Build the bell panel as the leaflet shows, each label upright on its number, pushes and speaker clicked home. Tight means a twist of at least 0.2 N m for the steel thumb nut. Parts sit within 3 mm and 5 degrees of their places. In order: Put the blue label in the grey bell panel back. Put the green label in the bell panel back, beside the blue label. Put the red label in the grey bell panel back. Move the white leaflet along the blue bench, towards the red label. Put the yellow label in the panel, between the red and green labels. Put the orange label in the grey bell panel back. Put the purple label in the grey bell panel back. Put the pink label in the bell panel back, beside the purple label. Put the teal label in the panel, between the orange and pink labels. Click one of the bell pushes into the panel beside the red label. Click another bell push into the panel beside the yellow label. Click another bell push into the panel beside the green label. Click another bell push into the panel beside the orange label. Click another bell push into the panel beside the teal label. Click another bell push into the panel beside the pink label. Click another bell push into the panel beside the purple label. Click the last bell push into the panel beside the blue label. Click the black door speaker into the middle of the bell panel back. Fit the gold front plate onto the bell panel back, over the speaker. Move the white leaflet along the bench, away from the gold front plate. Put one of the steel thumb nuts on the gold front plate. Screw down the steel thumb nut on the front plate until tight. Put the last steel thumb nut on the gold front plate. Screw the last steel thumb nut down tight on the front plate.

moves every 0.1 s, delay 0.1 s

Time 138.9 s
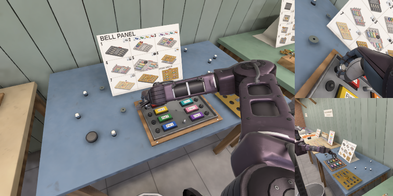C550 R502632352501600503465497594020t513522604i520555605m505555605r492535547l482535543e571562317

R499485501t500505500i500496500
R500493500499500500500i500495500m500495500
R500500499t500504500i500495500m500494500
Ri500495500m500495500l500500501
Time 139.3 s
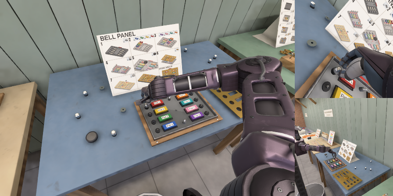C550 R502627352500600500465500594011t513527604i520550605m505550605r492534555l483533549e572559317

R499501499t500503500i500495500m500494500
R499502499t500504500i500495500m500495499
R499509499i500495500m500496500
R499514499t500504501m500498500
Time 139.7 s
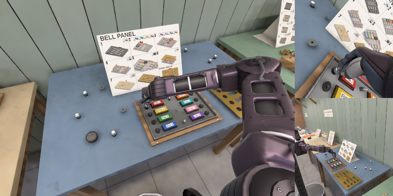C550 R501628352500600500465500594000t513531604i520545606m505543605r492534555l482533550e572559317

R500514498t500501500i499498499
R500510498t500503499m500501500
R501495499t501499499i501506501m500505501e501493500
R501480499t501492499i501512501m500514501
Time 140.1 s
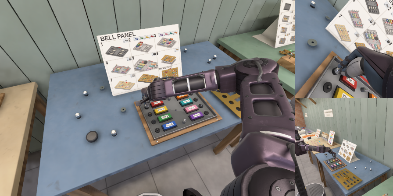C550 R501629353500600501465499593000t512531605i520543606m505541604r492534555l482533550e571560318

R500477499t500486500i500517500m500519501
Rt500487500i500516499m500516500
R499496498i499511499
hold
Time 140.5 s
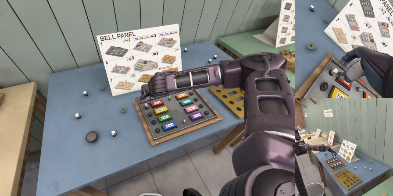C550 R501623352500600500465500594028t512519604i520559606m505560605r492534555l482533550e572556317

hold
hold
R486499497
R471499495
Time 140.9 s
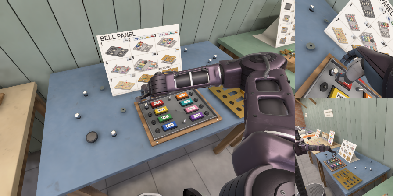C550 R501623352500600500465500594033t513517604i520562606m505562605r492534555l482533550e572556317

R454499492
R445499491e452503516
R439499490e445503515
R439500490e443504511
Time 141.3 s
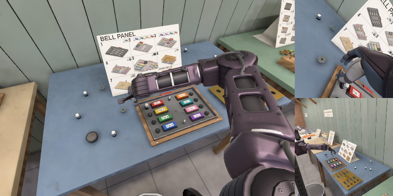C550 R484623350500600500465500594033t513516604i520562606m505562605r492534555l482533550e560558322

R439500490e442504507
R439499490
R439500489
R439499489
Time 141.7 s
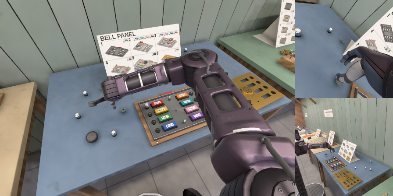C550 R461623347501600500465500594033t513516604i520562606m505562605r492534555l482533550e537559325

R439499489e441506489
R439500490e443503485
R440501490
R442503490
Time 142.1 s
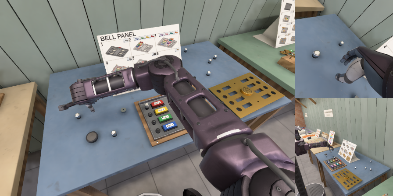C550 R438623343501600500465501594033t513516604i520562606m505562605r492534555l482533550e515561322

R453508492e456521474
R468513494e470524478
R484512497
hold
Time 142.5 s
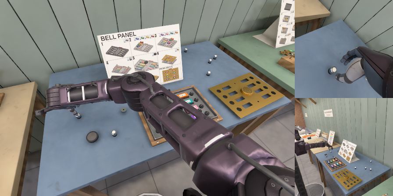C550 R422627341501600499465501594033t513516604i520562606m505562605r492534555l482533550e498567313

hold
hold
hold
hold
hold
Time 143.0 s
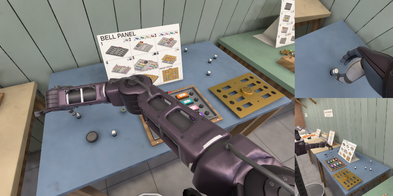C550 R421627341500600500465500594033t513516604i520562606m505562605r492534555l482533550e496569311

R501500500
hold
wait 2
R499506497e500508497
R499512496t500505500i500494499m500495500e500515495
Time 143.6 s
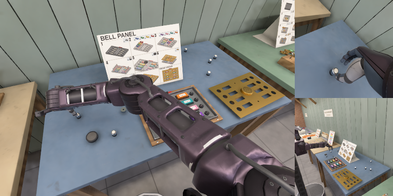C550 R421628341500600500465500594033t513516604i520562606m505562605r492534555l482533550e496570311

R500519496
R500520498t500505500i500494500m500495500
R500515499t500504500i500496500m500495500
Rt500503500i500496500m500495500
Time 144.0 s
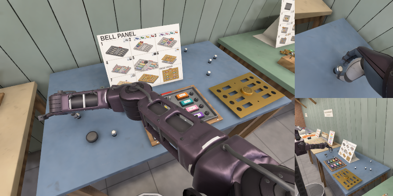C550 R421633340501600500465500594024t513521604i520557605m505558605r492534555l482533550e496575309

Rt500503500i500495500m500495500
Rt500504500i500496500m500495500
Rt500499500i500501500m500495500
Rt500502499i500499499m500499499
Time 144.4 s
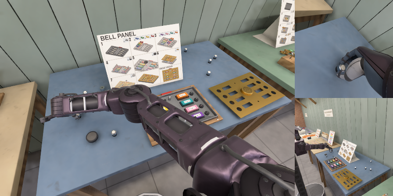C550 R421635340500600500465500594017t513523605i520553606m505552605r492534555l482533550e495576309

Rt501508498i499496499m500498498r500500499l500500499
Rt501512497i499494499m500497498r500500497l500500498
Rt500509498i500496499m500497499
Rt500509498i500495499m500496499l501500498
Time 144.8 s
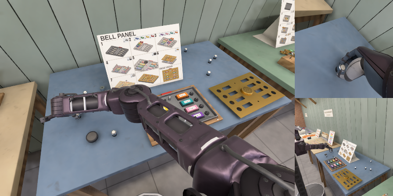C550 R421635340500600500465500594015t513524604i520552605m505552605r492534554l482533549e495576309

Ri499495498r499500498l501500498
R500492499t501510497i499494498m500495498r499500498
R500479499t501511497r500500498l500500498
R506470499r500500498l500500498
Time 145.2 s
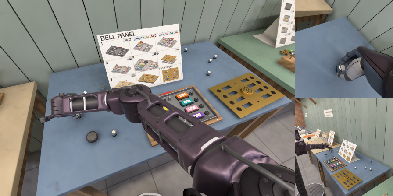C550 R421635340500600500465500594015t513524604i520552605m505551605r492534551l483533547e496575309

R518470499i499494498r500500498e522482519
R534477500t501512497i499493498m499494498r500500498l500500498e535478525
R550486501500500500500t501514496r500501498e548470529
R560493500i499492498l500501499e556473527
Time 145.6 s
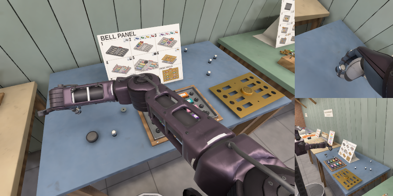C550 R427624340500600501465499594014t513525604i520552605m505551605r492534549l482533545e503569315

R565498500m500494497e556475522
R565500500r500501499e559480516
R566500500
R566500500
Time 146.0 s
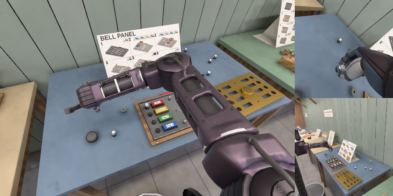C550 R450623341499600501465499594014t512525604i521552605m505550605r492535548l482534544e524559324

R565500500
R565500501e562495495
R564500500e562492491
R563500500e561492486
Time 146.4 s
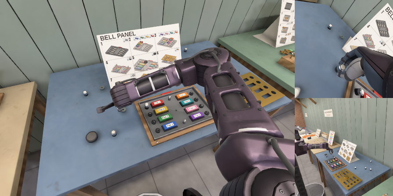C550 R475623341500600501465499594014t512525604i521552605m505550605r492535547l482534544e548558324

R563502500t502512496i498492497m500496498r499501499l500501499e562498480
R557503501t502514496m500495498e556502477
R545511500t502512497m500496499
R527513499t502513496m500495498
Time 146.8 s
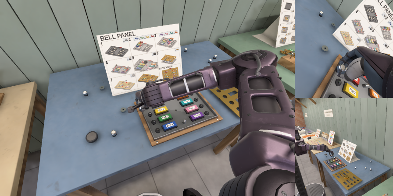C550 R498623342500600501465499594014t513525604i521552605m505551605r491536547l482535543e571556318

R512508499
hold
hold
hold
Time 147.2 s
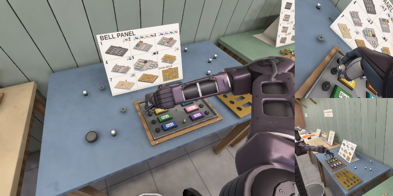C550 R506626341500600500465500594014t513525604i520552605m505551605r491536547l482535543e577557314

R500505500501501502500
R500510500501500504500
R500514499
R500513499t502510498i498494498m500497499
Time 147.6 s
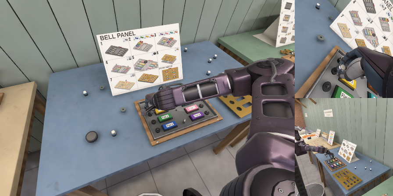C550 R506628342498600501465498594014t513525604i520552605m505550605r491536547l482535543e578559314

R499509499t501503499i499498499m500499499
Rt500499500i500501500m500501500
Rt499497500i501503500m500503500
R499497499m500503500
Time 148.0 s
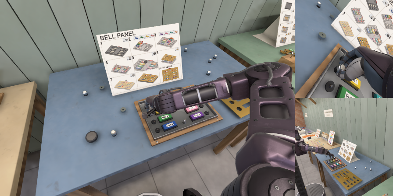C550 R506632342496600501465498594016t513524604i520553605m505551605r491536547l482535543e578561313

R499490499500500498500t500498500i500502500
R498483499499500496500t500506500i499495500m500496500r501498509l501498507
R498486499t500506500
R498494499i499494500
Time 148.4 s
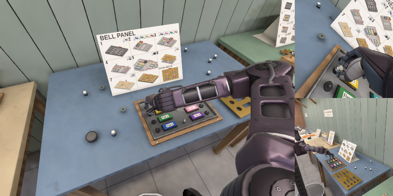C550 R505629342499600501465499594019t513522604i521555605m505553605r491535548l482534544e577559314

Rt500505500i500494500m500495500
R499501500t500504500i500495500l500500501
Rt500504500i500494500m500495500
R499502499t500505500i500495500m500495500
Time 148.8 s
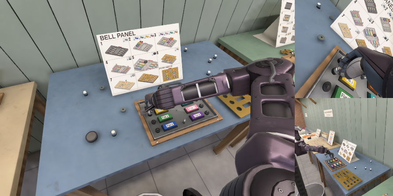C550 R505627342500600500465500594005t513529605i520547606m505547605r492534555l482533550e577558314

R500508499t500505500
R500514499t500505500
R500515499t500504499i499497499
R500511500t501506497i499496498m500499499r500500499l500500499
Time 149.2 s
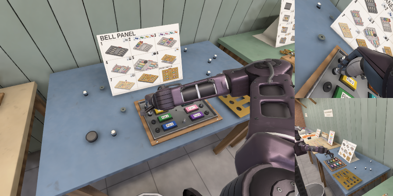C550 R505628342500600501465499594000t512532605i520543606m505542605r492534556l482533550e577559315

R500496500t501501498i500501500m500504500e501493500
R501481500t501492499i501510500m501514501l500500499
R500478500t500485500i501515500m500519501r499500501l500500501
Rt500484501i500517500m500516501l500500501
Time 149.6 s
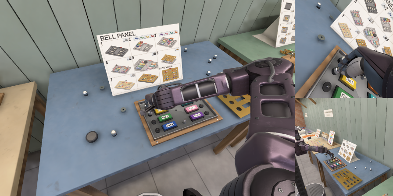C550 R505626342500600500465500594001t513532604i521545606m505546605r492534555l482533549e577558314

R499495497i499511499m500509500r500500501
hold
hold
R499500500
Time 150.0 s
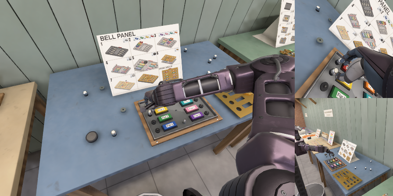C550 R505623341500600500465500594032t513517605i520561605m505562605r492534556l482533550e578556314

R493500496500499500500
R482499489500497500500
R468499480500494500500
R457500474500492499500
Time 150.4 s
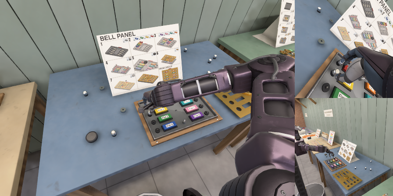C550 R503623340500600500463500593033t513516605i520562605m505562605r492534556l482533550e576556315

R450500470500491500500e456505518
R447499468500490500500e452502518
R448501467500490500500e449502515
R448503467500490500500e443499512
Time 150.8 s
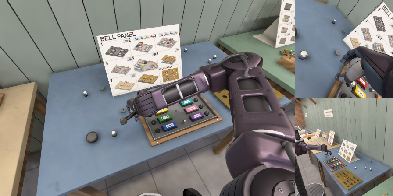C550 R485623330500600500453500588033t513516605i520562605m505562605r492534556l482533550e560559322

R455506472500492500500e449498508
R466512478500494500500e460505503
R480513487500496500500e477510500
R491508493e492507500
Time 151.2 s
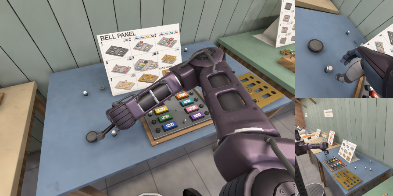C550 R469625320501600500444501583033t513516605i520562605m505562605r492534556l482533550e541558325

Re498502500
hold
R499499499
hold
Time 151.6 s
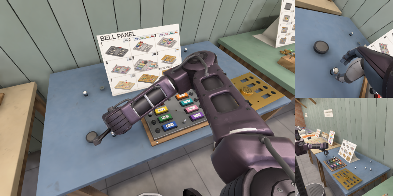C550 R466628318500600500442500582033t513516605i520562605m505562605r492534556l482533550e538560325

hold
hold
R499499499
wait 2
R499500499
hold
R499501499
R499506498
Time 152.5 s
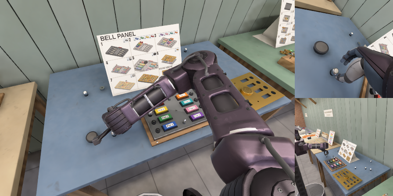C550 R466627318500600500442500582033t513516605i520562605m505562605r492534556l482533550e538560325

R500513497t500506500i500496500m500495500
R500519497
R500521498t500506500i500496500m500495500
R499515499t500505500i500496500m500495500
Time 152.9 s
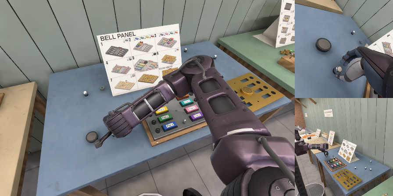C550 R466633318500600500442500581025t513521605i520559605m505558605r492534556l482533550e538563325

Rt500504500i500496500m500495500
Rt500504500i500496500m500495500
Rt500505500i500496500m500495500
Rt500500499i500496501m500500499
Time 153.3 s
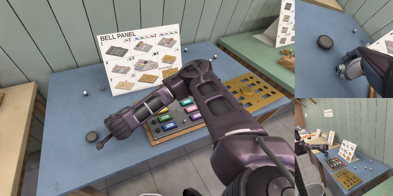C550 R466635318500600500442500581017t513524605i520554605m505554606r492534556l482533550e538566324

Rt500503499i499500500m500498499
Rt500509497i499498499m500496498r500500499l500500499
Rt501514496i499496498m500493498r500500497l500500498
Rt501512497m500494498l501500498
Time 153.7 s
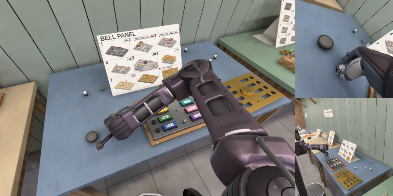C550 R466635318500600500442500581016t513525604i520554605m505553605r492534555l482533550e538566324

Rl501500498
Rr500500498l501501498
R499492499r500500498
R499479499m499493498r500500498l500500498e502484503
